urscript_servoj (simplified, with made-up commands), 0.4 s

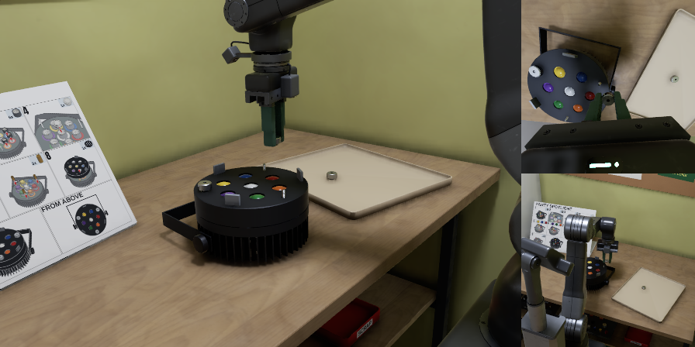R joints -9 25 82 0 72 -3, 533 10 162, 0 0 -100, 22 -98 0, 22. Torso joints 401. Base. Camera -49 677 414, 64 -69 -34, -74 -67 -4
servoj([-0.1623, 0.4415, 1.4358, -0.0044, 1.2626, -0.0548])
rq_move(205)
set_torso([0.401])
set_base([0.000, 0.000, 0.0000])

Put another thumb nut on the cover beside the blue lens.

servoj([-0.1882, 0.4572, 1.4195, -0.0053, 1.2643, -0.3073])
rq_move(255)
set_base([0.000, 0.000, -0.0001])
